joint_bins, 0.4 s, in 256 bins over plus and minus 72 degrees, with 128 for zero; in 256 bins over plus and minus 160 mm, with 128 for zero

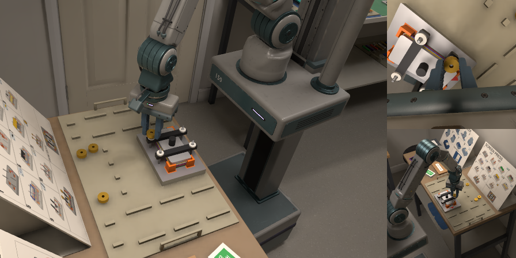R joints 3 32 16 117 -15 34 -14, 496 78 84, -1 0 -100, 61 -79 -1, 23. Torso joints 549. Base. Camera 878 690 746, -49 -57 -66, -83 54 14

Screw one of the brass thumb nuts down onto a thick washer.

110 127 106 128 149 127 195 0 128 128 128 128
